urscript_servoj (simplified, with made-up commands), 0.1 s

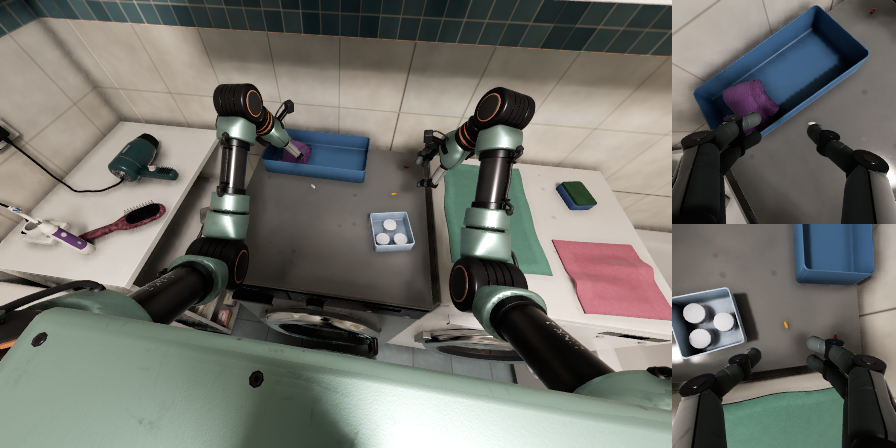R joints 40 -1 86 20 -111 10, 624 -148 1001, 21 34 -92, 98 -2 22, 50, tips 0 -34 145, 12 33 147, -12 33 147. L joints 35 5 92 17 -97 54, 664 219 1003, 49 -21 -85, -61 -78 -16, 50, tips 0 35 145, 12 -33 146, -12 -33 146. Torso joints 735. Base. Head 9 57. Camera 124 11 1482, 53 8 -84, 15 -99 0
right: servoj([0.6924, -0.0255, 1.5082, 0.3489, -1.9443, 0.1659])
right: rq_move(155)
right: set_thumb([0.000, -0.034, 0.145])
right: set_index([0.012, 0.033, 0.147])
right: set_middle([-0.012, 0.033, 0.147])
left: servoj([0.6043, 0.0881, 1.6107, 0.2995, -1.6883, 0.9450])
left: rq_move(153)
left: set_thumb([0.000, 0.035, 0.145])
left: set_index([0.012, -0.033, 0.146])
left: set_middle([-0.012, -0.033, 0.146])
set_torso([0.735])
set_base([0.000, 0.000, 0.0000])
set_head([0.1493, 1.0005])

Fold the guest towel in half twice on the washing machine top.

right: rq_move(154)
right: set_index([0.012, 0.034, 0.147])
left: servoj([0.6139, 0.0806, 1.6027, 0.3392, -1.7301, 0.8023])
left: rq_move(155)
left: set_thumb([0.000, 0.034, 0.145])
left: set_index([0.012, -0.033, 0.147])
left: set_middle([-0.012, -0.033, 0.147])
set_base([0.000, 0.000, 0.0001])
set_head([0.1472, 1.0000])
